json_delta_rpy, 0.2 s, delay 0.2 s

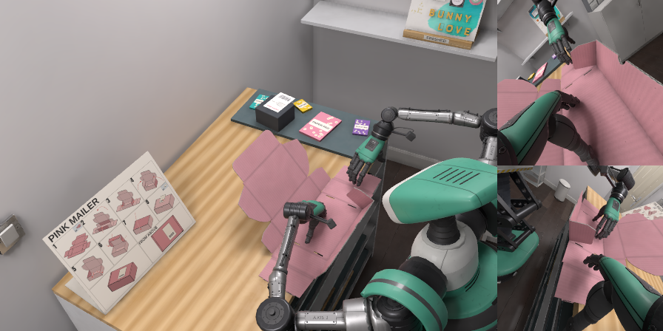R 445 -327 896, 0 -6 -100, 14 99 -6, 96, tips 15 -26 115, 21 119 116, 4 120 117, -13 120 114, -28 116 94. L 472 -28 874, 3 -5 -100, -18 98 -5, 96, tips 14 16 120, 21 -106 124, 4 -106 125, -13 -107 121, -28 -104 102. Base. Camera -125 856 2173, 51 -52 -69, -76 -64 -8

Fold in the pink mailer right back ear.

{"right": {"position": {"x": 31.6, "y": -1.9, "z": 3.4}, "rotation": {"roll": 0.9, "pitch": 2.8, "yaw": -3.5}, "thumb": {"thumb_x": 0.1, "thumb_y": 3.2, "thumb_z": 1.9}, "index": {"index_x": -0.1, "index_y": -2.9, "index_z": 1.7}, "middle": {"middle_x": 0.0, "middle_y": -1.0, "middle_z": 0.1}, "ring": {"ring_x": 0.0, "ring_y": -2.1, "ring_z": 1.2}, "little": {"little_x": 0.0, "little_y": -1.8, "little_z": 1.1}}}
